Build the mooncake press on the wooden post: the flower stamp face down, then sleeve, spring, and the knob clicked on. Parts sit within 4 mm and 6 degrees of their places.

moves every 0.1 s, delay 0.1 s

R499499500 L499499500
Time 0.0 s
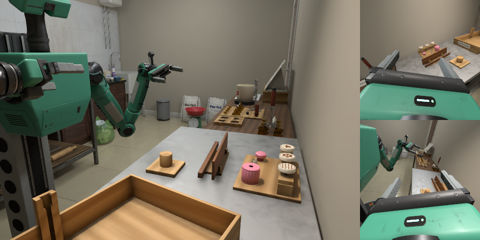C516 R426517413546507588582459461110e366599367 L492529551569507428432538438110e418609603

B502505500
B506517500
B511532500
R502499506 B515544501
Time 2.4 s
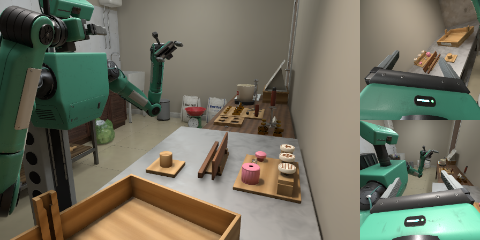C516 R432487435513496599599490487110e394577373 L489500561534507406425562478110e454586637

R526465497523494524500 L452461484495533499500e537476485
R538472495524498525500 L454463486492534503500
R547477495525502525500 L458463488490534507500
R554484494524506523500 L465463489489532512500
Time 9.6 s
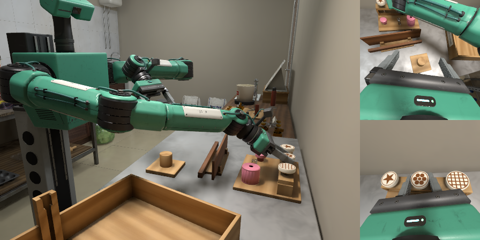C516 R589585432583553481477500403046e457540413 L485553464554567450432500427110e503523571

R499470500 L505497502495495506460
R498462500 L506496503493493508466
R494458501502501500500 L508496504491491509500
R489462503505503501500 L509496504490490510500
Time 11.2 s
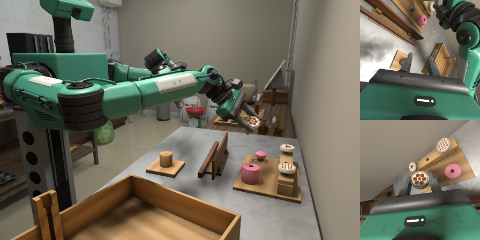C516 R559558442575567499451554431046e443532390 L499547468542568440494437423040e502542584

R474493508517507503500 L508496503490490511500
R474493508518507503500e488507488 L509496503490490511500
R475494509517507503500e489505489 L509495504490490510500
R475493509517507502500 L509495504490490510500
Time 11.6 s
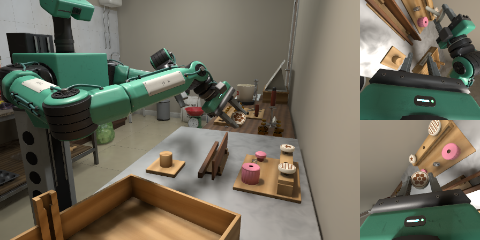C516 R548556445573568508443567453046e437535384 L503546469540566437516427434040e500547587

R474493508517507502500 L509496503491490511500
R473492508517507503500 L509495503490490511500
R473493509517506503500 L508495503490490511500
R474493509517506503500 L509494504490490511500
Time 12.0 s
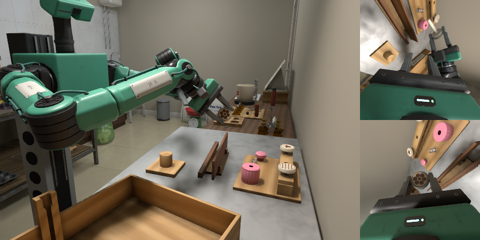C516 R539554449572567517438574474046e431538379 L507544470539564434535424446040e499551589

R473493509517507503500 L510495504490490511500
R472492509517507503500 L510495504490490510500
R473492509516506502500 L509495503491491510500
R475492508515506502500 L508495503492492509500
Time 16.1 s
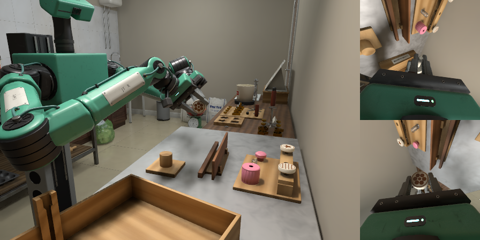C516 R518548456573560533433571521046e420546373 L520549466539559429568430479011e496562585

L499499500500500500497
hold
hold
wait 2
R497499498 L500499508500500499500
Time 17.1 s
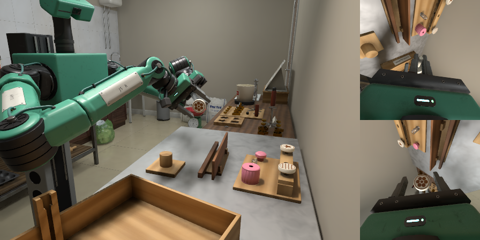C516 R517548453573560533433571521071e418545371 L521549470539559430565428475011e496562589

R487491471 L490504498510509488500
R488489468 L489505495510510488500
R490489468 L489505494510510488500
R492487468 L490504494510509487500
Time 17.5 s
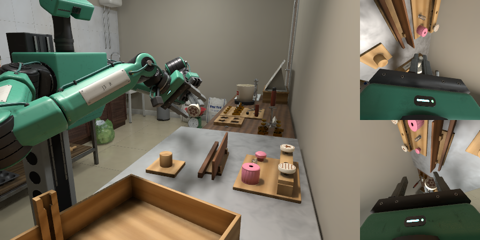C516 R511545442573560533433571521071e407542365 L517552469541561432547422458011e497558590

R493485467 L490504495510509487500
R494485468 L489504495510509488500
R494486470 L490503495510509488500
R495488474 L491503495510510488500
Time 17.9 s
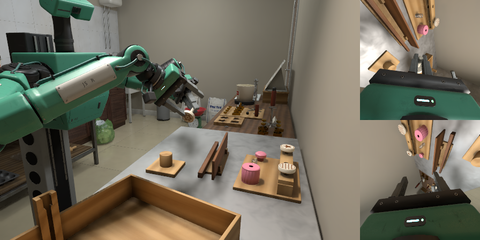C516 R508539428573560534433571521071e398539361 L513554467544563436525423442011e498554588

R496489479 L491503495510510488500
R497492487 L490504495510509487500
R498495493 L490504495510509487500
R499497497 L490503495510509488500
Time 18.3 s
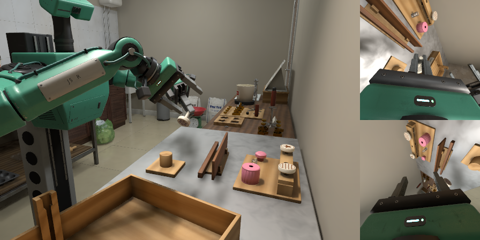C516 R506535419573560534432571521071e392538359 L509556464547564439502430429011e500549585

L491502496510509488500
L491503496510510488500
R499499502 L491503495510510488500
L490504495510509488500
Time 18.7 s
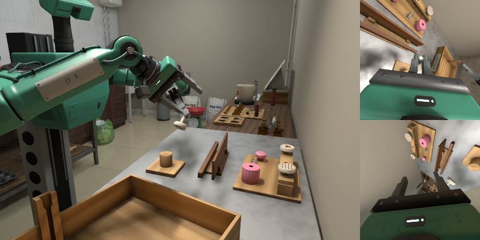C516 R506535417573560534432571521071e392538359 L505557462550563441479443421011e501544582

L490503495510509487500
L490503495510509487500
L490503494510510488500
L489504494510510488500
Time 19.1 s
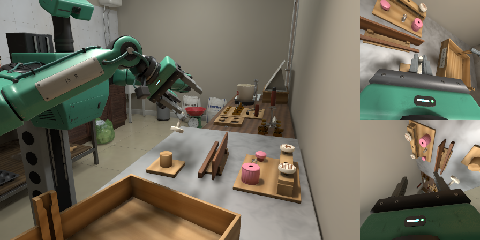C516 R506535418573560534433571521071e392538359 L501559459554562443459461418011e502539577

L489504494510509488500
L487506494510509488500
L486508492510509488500
L483512491509509488500
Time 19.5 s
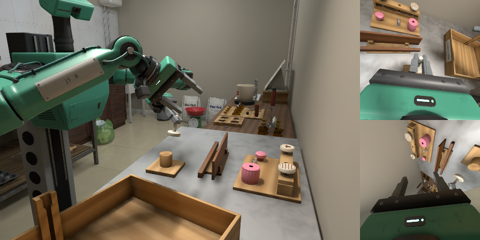C516 R506535418573560534433571521071e392538359 L497562456557560444442481421011e503535572

L482515491508508489500
L484515493505505493500
L488512495502502497500
L493507498
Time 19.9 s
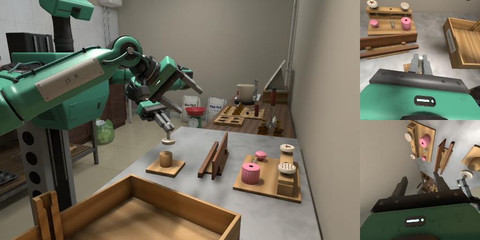C516 R506535417573560534433571521071e392538359 L490568452560557444432500426011e502534564

hold
hold
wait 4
L500499502
R499499502
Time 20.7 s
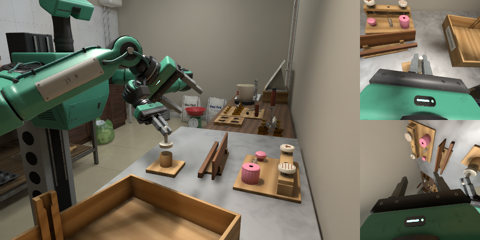C516 R506535418573560534433571521071e392538359 L488570452560557444432500427011e502535563

hold
hold
hold
L498504501500501500500
L498510502
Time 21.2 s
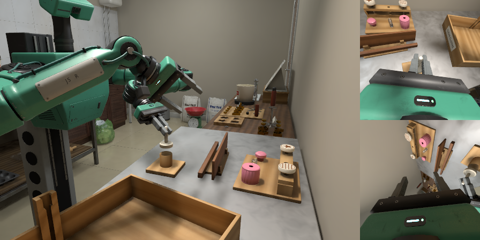C516 R506535418573560534433571521071e392538359 L489570452560557444432500427011e502535563

L499513502
L499513502500500501500
L499510501
L499506501
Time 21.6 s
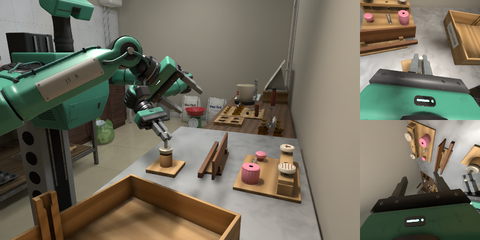C516 R506535418573560534432571521071e392538359 L488575452560557444431500427011e502538564

L499503501
hold
hold
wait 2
L500500501500500500540
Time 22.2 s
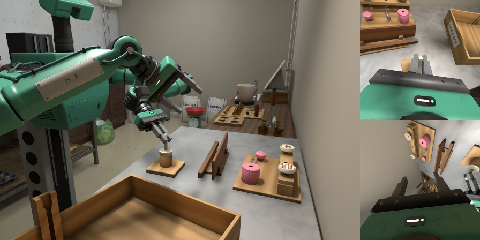C516 R506535418573560534433571521071e392538359 L488577452559557444431500427011e502539564

L500500501500500500540
L499499501500500500529
hold
hold
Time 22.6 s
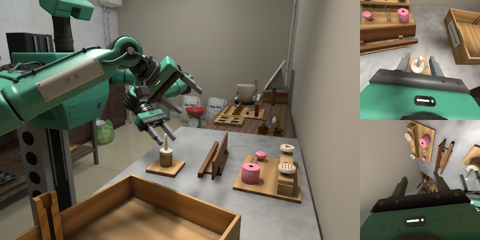C516 R506535418573560534432571521071e392538359 L488577452559558444431500427052e502539564

hold
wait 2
L498493502500500500524
L499485503
L507476501502500502500
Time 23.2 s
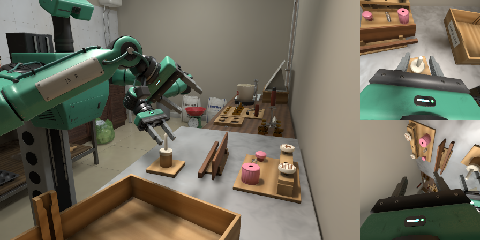C516 R506535418573560534433571521071e392538359 L488577452559558444431500427052e502538563

L518473497504499505500
L532483490506498507500
R500499501 L543496485507498508500
L548503482507498509500
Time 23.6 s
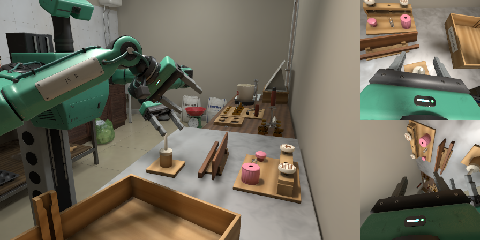C516 R506535418573560533433571521071e392538359 L495568450557564448432500426076e502531564

L548503483507498510500
L547504483507498509500
L547505483507498509500
L547508483507499508500
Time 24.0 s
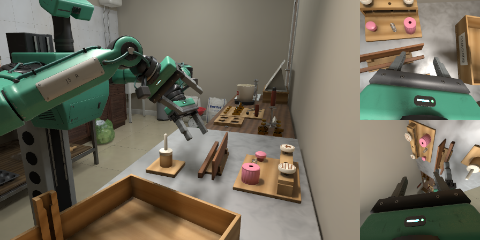C516 R506535418573560533432571521071e392538359 L516569442548577458435500424076e502528557

L546511483505499506500
L546515484504499504500
L545519484503499503500
L542521485
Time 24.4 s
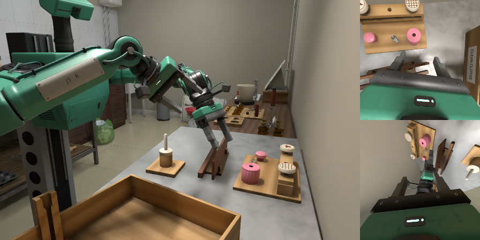C516 R506535418573560533432571521071e392538359 L536574433541585466436500423076e499529545

L537521487500500500500
L527517491500500500500
L516511495
L506505498
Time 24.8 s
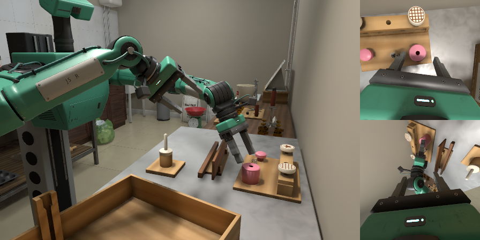C516 R506535418573560533432571521071e392538359 L552583427539586467436499423076e493534531

hold
hold
L500499502
hold
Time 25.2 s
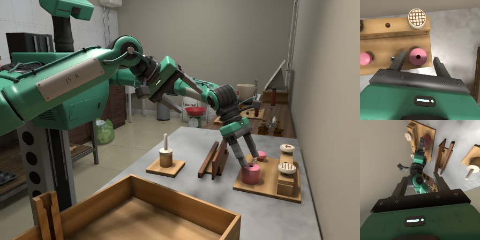C516 R506535418573560533433571521071e392538359 L553584426539586467436500423076e492535529

hold
hold
L500504501
L501511501
L502518500
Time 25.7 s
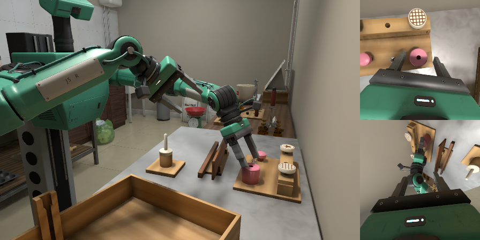C516 R506535418573560534433571521071e392538359 L554586426539586467436500423076e491535528

L504520500
L503518500
L502513501
L501506501500500499500
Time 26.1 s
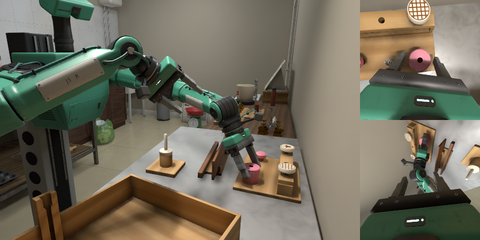C516 R506535418573560534432571521071e392538359 L556594425539586467436500423076e489540526

hold
hold
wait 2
L498499502500500500473
hold
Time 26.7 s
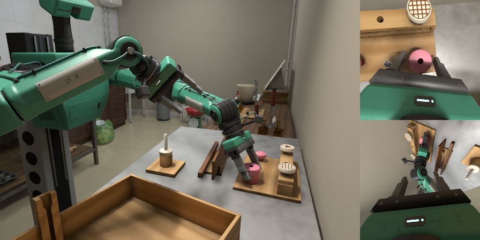C516 R506535418573560534433571521071e392538359 L556595425540586468436500423076e489541525

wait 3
L499498502500500500494
hold
hold
L499499501
L499498501
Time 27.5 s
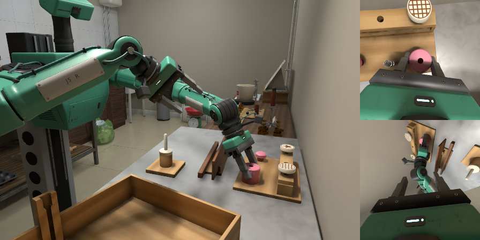C516 R506535418573560534433571521071e392538359 L556595425540586468436500423054e489540525

L499492501
L498484502
L497470502
L494459504
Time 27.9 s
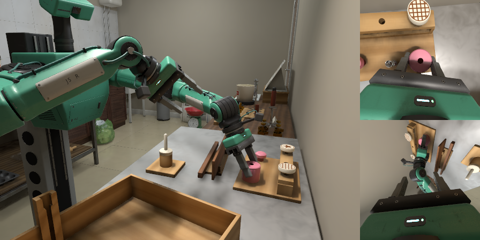C516 R506535418573560534432571521071e392538359 L556593425540586468436500423054e489539525

L485454507e510475514
Re501498500 L475456510500501500500
L465465514
L458473517499502501500
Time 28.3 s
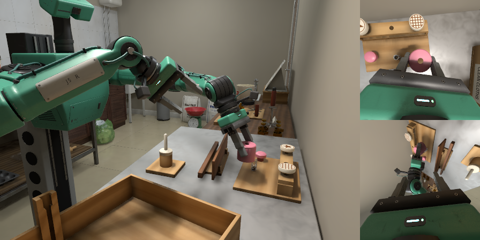C516 R506535418573560534432571521071e392537359 L550576427540586468436501423054e494530533

L454481518
L452483518500502501500
L451484518
L451484518500502501500
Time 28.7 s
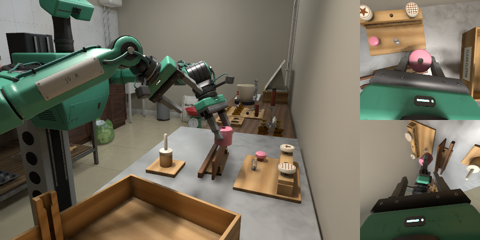C516 R506535418573560534433571521071e391537359 L532566435539586466434500425054e499525546

L451485519
L452487519
L451490519501501500500
L450493518e501492508
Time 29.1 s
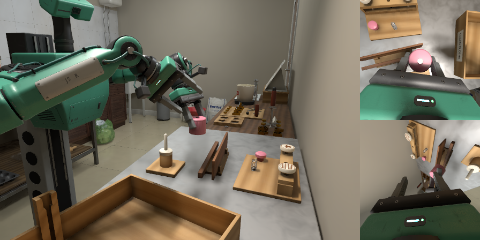C516 R506535418573560534433571521071e391537359 L515560442538586465433500426054e501522555

L452496517500501501500
L457499516
L468501513
L480501508
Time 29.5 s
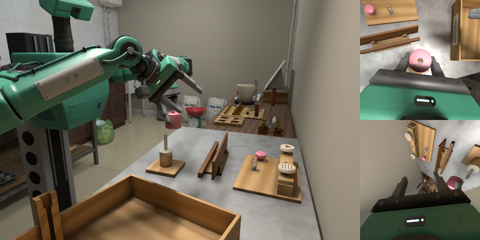C516 R506535418573560534433571521071e391537359 L493558451538586465432500427054e501520558

L490500504
hold
hold
L499499501
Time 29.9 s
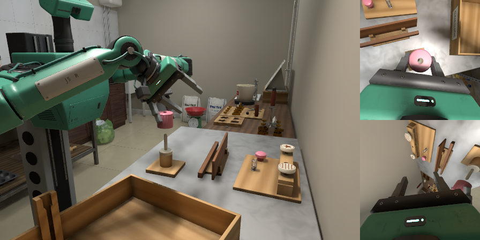C516 R506535418573560534433571521071e391537359 L488558453537586465432500427054e502520558

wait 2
L499506501
L500514501
L500523501
L500530502500500499500
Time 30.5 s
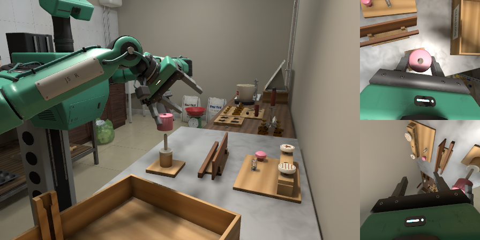C516 R506535418573560534433571521071e391537359 L488561452537586465432500427054e502522558

L500532501
L500529501
L499524501
L499518502
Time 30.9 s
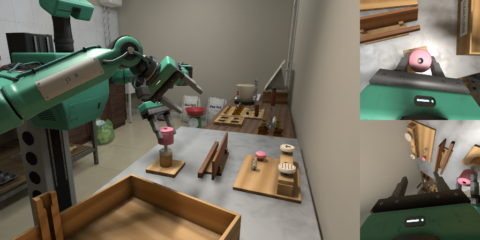C516 R506535418573560534433571521071e391537359 L488574452538586465432500427054e502529558

L499516501
L499516501
L499516501
L500516501
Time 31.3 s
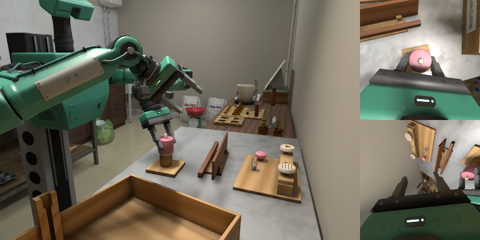C516 R506535418573560534433571521071e391537359 L488582452538586465432500427054e502533558

L500516501
L499515502
L499511502
L500506501
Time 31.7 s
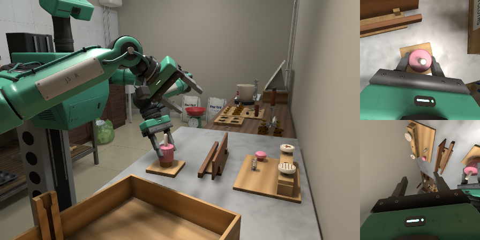C516 R506535418573560534433571521071e391537359 L488589452538586465432500427054e501537558

L500503501
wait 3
L499500501
hold
hold
